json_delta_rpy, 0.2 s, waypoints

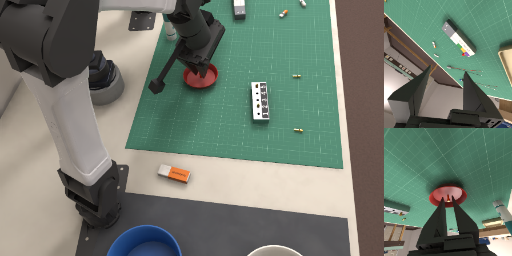R 228 20 846, 18 34 -92, -88 48 0, 18. L 311 302 943, 62 -5 -79, -41 83 -38, 75. Camera 298 -516 1426, -11 55 -83, 99 6 -10

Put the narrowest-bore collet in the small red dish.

{"right": {"position": {"x": 0.4, "y": 0.1, "z": 1.8}}, "left": {"position": {"x": 0.0, "y": 0.0, "z": -0.1}}}
